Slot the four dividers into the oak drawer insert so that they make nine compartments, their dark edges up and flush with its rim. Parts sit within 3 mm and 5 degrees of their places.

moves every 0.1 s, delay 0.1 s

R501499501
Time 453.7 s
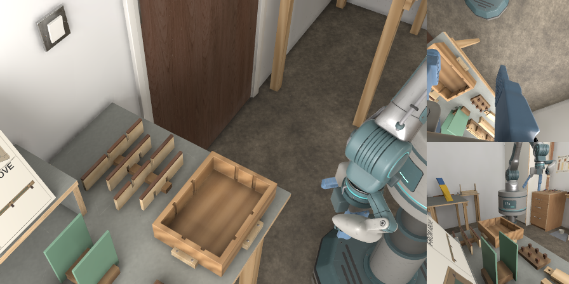C551 R567724375501600501518501402090e625604427

B502497500
B507490500
B513481500
B520472500
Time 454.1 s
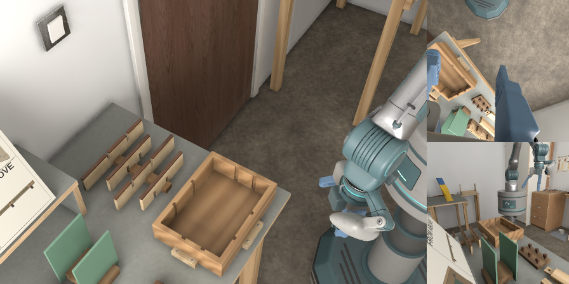C551 R565724377501600501518501402090e623604428

B526464500
B531457499
B534451499
B536448500
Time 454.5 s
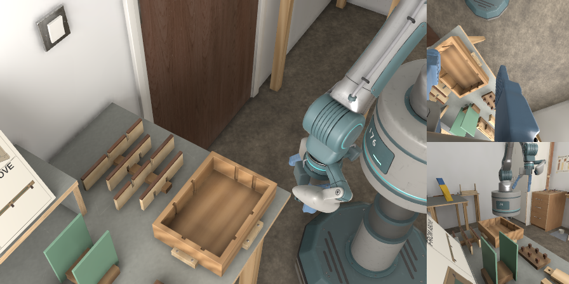C551 R550724392501600501518501402090e610604441

B538447500
B538447499
B536449499
B533453500
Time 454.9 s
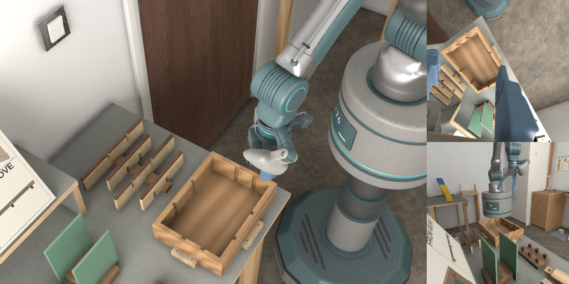C551 R529724411501600501518501402090e590604461

B529458500
B524465499
B518474499
B512484500
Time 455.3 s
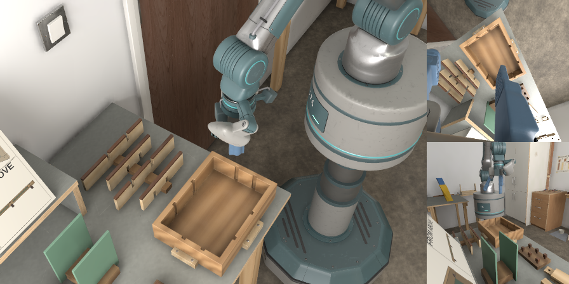C551 R514724427501600501518500402090e574604477

B505493500
hold
hold
hold
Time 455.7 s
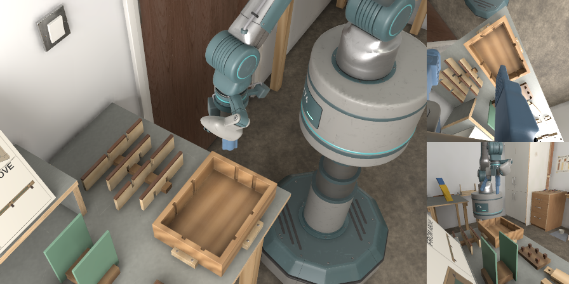C551 R512724429501600501518501402090e570604481

R499499502
hold
hold
hold
R498499503500499500500
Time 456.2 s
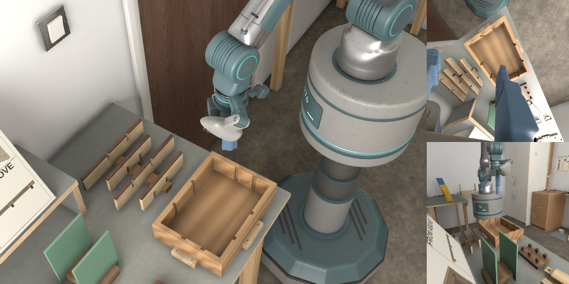C551 R512724429501600501518501402090e570604480

R492499505500496500487
R480499511500490500500
R468499517500485500471
R457502522500480500500
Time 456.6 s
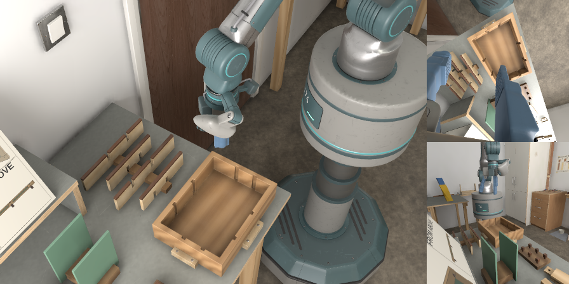C551 R503724433501600501531501405062e565606481

R450508525500477500484
R447522526500476501500
R447536526500476501483
R448547526500476501500
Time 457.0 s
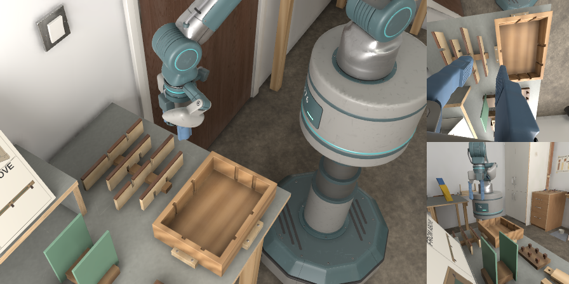C551 R481734443502600501563500422032e549616481

R450553525500477501490
R459555521500481501500
R470554515500486501500
R484549508500492502500
